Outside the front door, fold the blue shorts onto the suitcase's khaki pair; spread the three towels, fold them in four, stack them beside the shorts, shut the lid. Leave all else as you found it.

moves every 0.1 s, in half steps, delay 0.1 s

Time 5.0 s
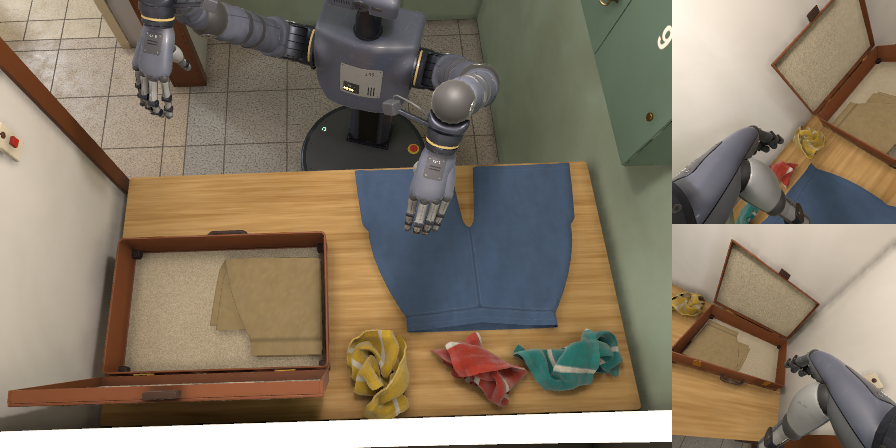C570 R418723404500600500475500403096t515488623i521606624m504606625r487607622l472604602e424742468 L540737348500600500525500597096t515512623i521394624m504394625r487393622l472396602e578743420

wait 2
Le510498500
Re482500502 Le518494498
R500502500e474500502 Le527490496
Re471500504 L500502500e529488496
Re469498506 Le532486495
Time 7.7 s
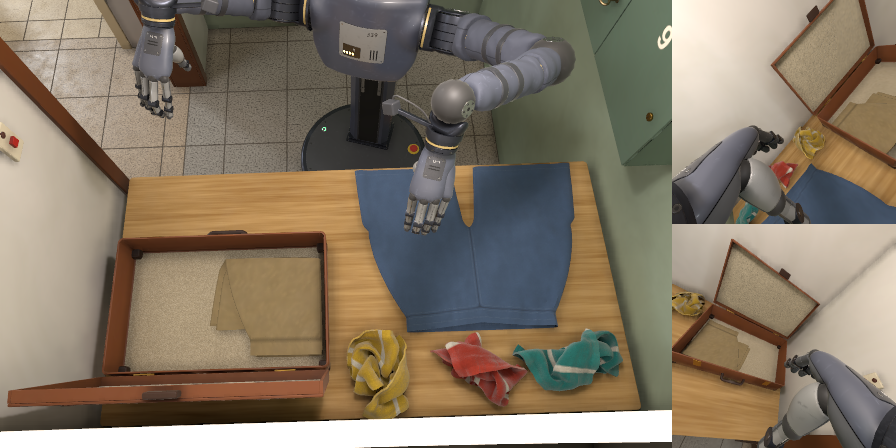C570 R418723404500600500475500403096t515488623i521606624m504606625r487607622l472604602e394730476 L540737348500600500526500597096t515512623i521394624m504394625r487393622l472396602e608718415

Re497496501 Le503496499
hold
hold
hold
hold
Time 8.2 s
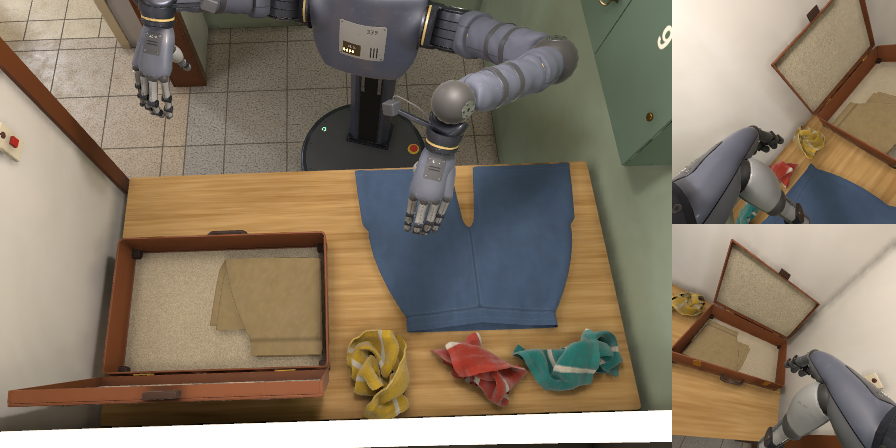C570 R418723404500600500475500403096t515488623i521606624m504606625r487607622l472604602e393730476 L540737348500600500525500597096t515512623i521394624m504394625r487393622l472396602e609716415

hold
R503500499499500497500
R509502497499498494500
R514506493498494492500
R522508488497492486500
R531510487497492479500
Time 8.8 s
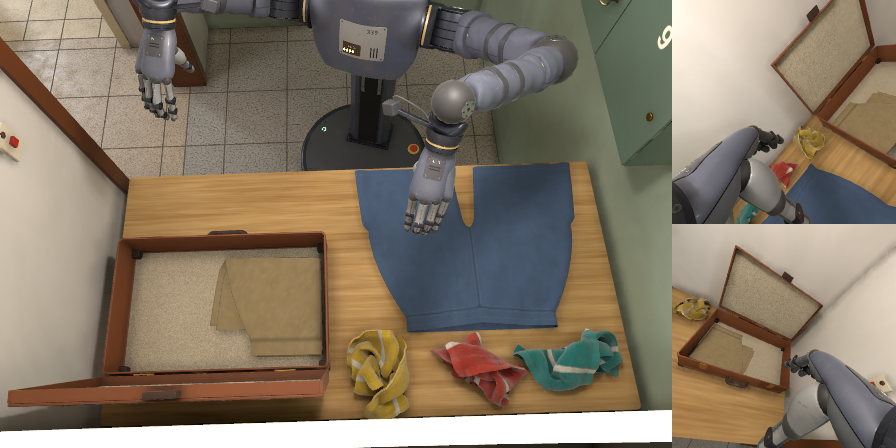C570 R421724403505600499477500403096t515488623i521606624m504606625r487607622l472604602e393730476 L540737348500600500525500597096t515512623i521394624m504394625r487393622l472396602e609716415

R536512486496490473500
R544510484498488467500e494516498
R551506486497488462500e494516498
R555504486497488454500e492522497
R561498488499488448500e492528497
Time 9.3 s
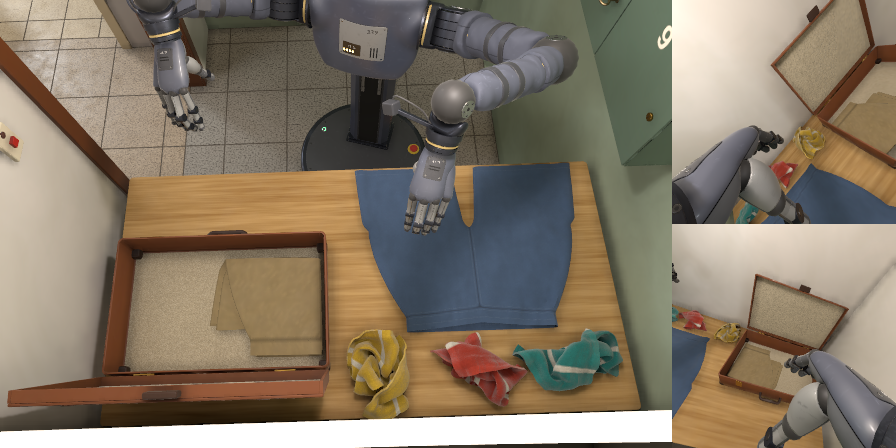C570 R434726399534594499488503401096t515488623i521606624m504606625r487607622l472604602e392734475 L540737348500600500525500597096t515512623i521394624m504394625r487393622l472396602e609716415

R562490491500488442500e493530493
R561480493502490436500e492532494
R555468496505490428500e490534500
R548456501508492423500
R534444499514494418500
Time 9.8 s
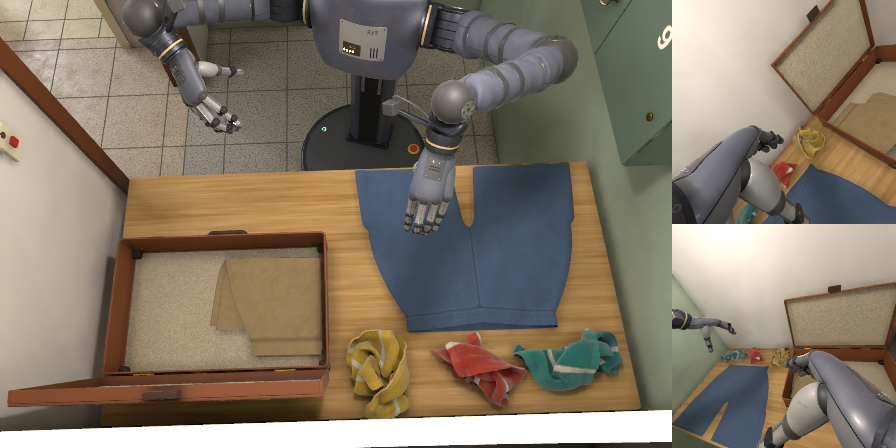C570 R452719397580559506502508400096t515488623i521606624m504606625r487607622l472604602e389743474 L540737348500600500525500597096t515512623i521394624m504394625r487393622l472396602e609716415

R518434498518496413500
R499426494522498406500e490540508
R482420490531500400500
R469418489539500399500
R465424488547496399500
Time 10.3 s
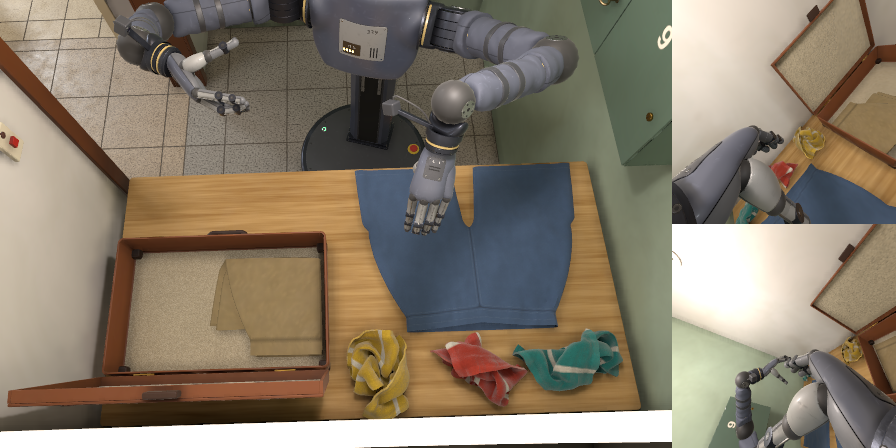C570 R454697396596476511517523404096t515488623i521606624m504606625r487607622l472604602e387754474 L540737348500600500525500597096t515512623i521394624m504394625r487393622l472396602e609716415

R457434485551492399500e497542501
R447450481555488397500e499546502 Le498502499
R434468477556482395500e498544506
R424488477557478394500e498538511
R421504481557474394500e498540513
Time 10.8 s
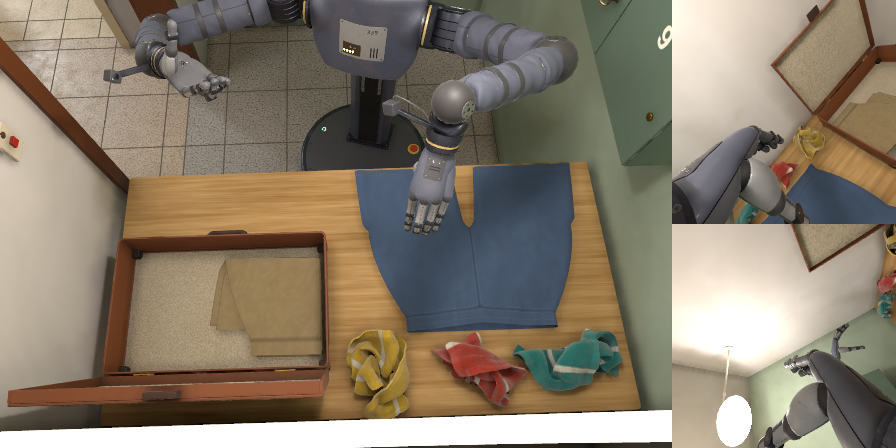C570 R436680390535407486557533424096t515488623i521606624m504606625r487607622l472604602e386764476 L540737348500600500526500597096t515512623i521394624m504394625r487393622l472396602e609717415

R429512488554468394500
R440520496549466398500
R451532501545464400500e498522513
R459544504543466401500e495518521
R468554508540468401500e497516519
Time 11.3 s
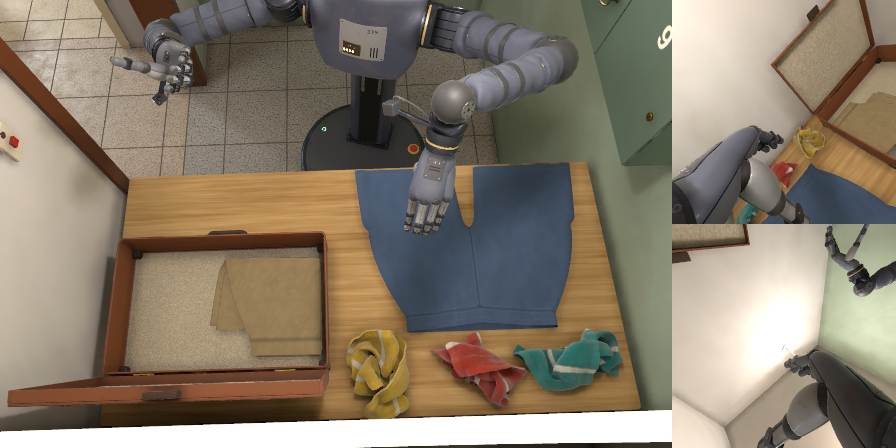C570 R417687386461430440589488455096t515488623i521606624m504606625r487607622l472604602e386773479 L540737348500600500525500597096t515512623i521394624m504394625r487393622l472396602e609716415

R479564510539468403500
R489572512537472406500
R499576516535476408500e499516516
R505580521535480413500e497510522
R509584526535486415500e498510521
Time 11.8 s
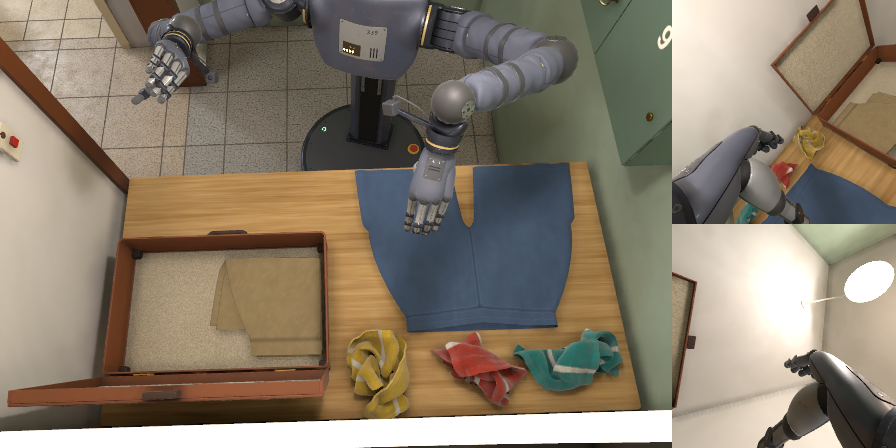C570 R412709388449501414562431462096t515488623i521606624m504606625r487607622l472604602e385778484 L540737348500600500525500597096t515512623i521394624m504394625r487393622l472396602e609717415

R506600523539494418500e500516517
R492630512546504425500e503528517
R478656500555510440500e505536518
R472662498556512456500e507536519
R474654507553514464500e507532519
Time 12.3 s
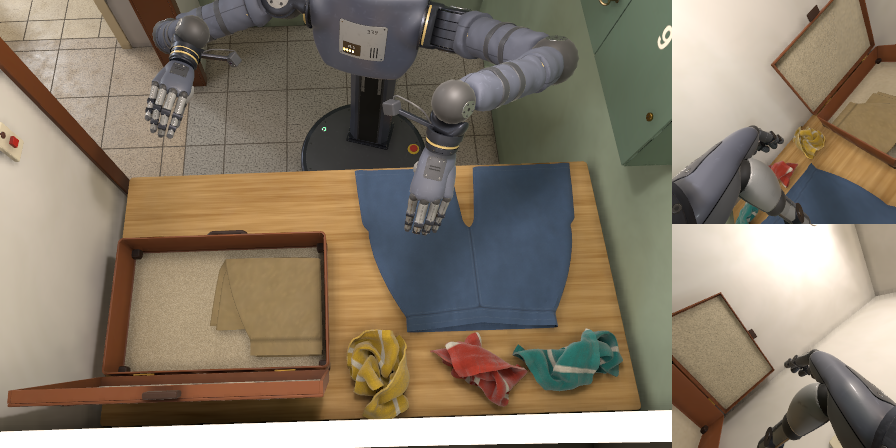C570 R411745392470564429511428431096t515488623i521606624m504606625r487607622l472604602e386784490 L540737348500600500525500597096t515512623i521394624m504394625r487393622l472396602e609717415

R482642519550514469500e508528517
R488630528548512472500e507528522 L502498501
R492616533544512474500e506524523
R494602537541512479500e505522521
R498590539537510481500e506518516
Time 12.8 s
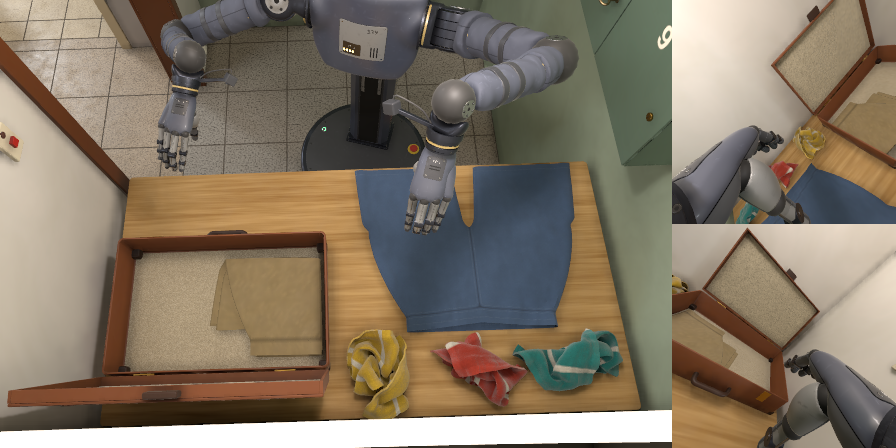C570 R408782400486593467486465407096t515488623i521606624m504606625r487607622l472604602e388792496 L540737348500600500526500597096t515512623i521394624m504394625r487393622l472396602e609716415

R500576539533508484500e504514515
R503562536528506487500e503510514
R503550531524506490500e503510514
R502540526518506491500e503508509
R501530520514504493500e503506507
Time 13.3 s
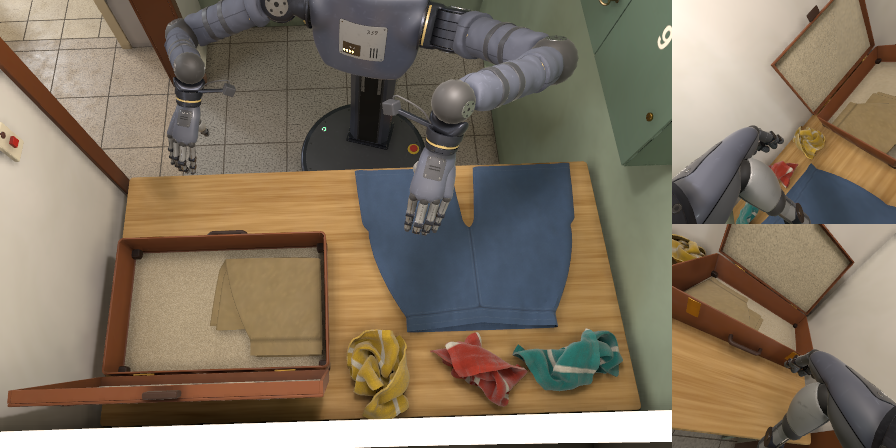C570 R409801411497600494476494403096t515488623i521606624m504606625r487607622l472604602e389796500 L540736348500600500526500597096t515512623i521394624m504394625r487393622l472396602e609717415

R500518514509502497500
R500508507506502499500
hold
hold
Rt500502501i500498501m500497500r500498500l500498501 L491514506t500498501i500502501m500502500r500503500l500502501
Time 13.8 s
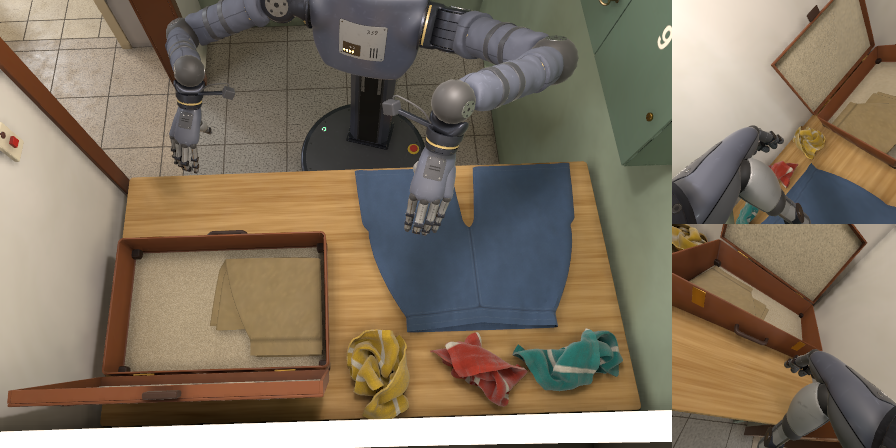C570 R409804414500600500474500403096t515488623i521606624m504606625r487607622l472604602e389797501 L540737348500600500525500597096t515512623i521394624m504394625r487393622l472396602e609717415

Rt500510501i500490501m500489500r500489500l500492504 L481530514t500490501i500510501m500511500r500511500l500508504
Rt500511501i500489501m500488500r500488500l500492504 L468546522t500489501i500511501m500512500r500512500l500508504
Rt500514500i500488500m500488500r500488500 L460558526t500487500i500512500m500512500r500512500
Rt500512500i500489500m500488500r500488500l501495503 L457564529t500488500i500511500m500512500r500512500l501505503e496506492
Rt500513500i500488500m500488500r500488500l501488503 L457564529t500487500i500512500m500512500r500512500l501512503e491502492
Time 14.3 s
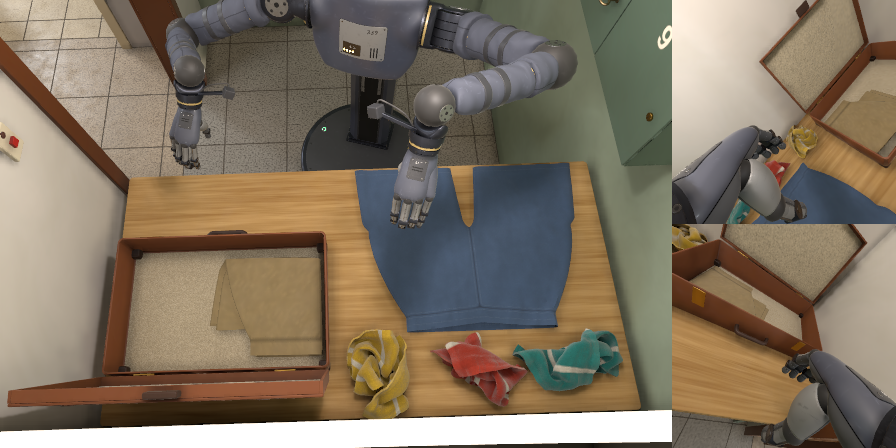C570 R409804414500600500474500403075t515502624i521592625m504593625r488593622l472596606e389797501 L533748353500600500525500597076t515498624i521408625m504407625r488407622l472404606e609719414

Rt500514500i500488500m500488500r500488500l500486503 L457564529t500486500i500512500m500512500r500512500l500514503e488504489
Rt500512500i500489500m500488500r500488500l500488501 L457564529t500488500i500511500m500512500r500512500l500512501
Rt500505500i500498500m500499500r500495500 L457564529t500495500i500502500m500501500r500505500
Rt501519497i500491499m500495499r500495500l500496499 L457564529t501481497i500509499m500505499r500504500l500504499
Rt500499500i500499500m500499500r500498500 L457564529t500498500i500503500m500503500r500502500
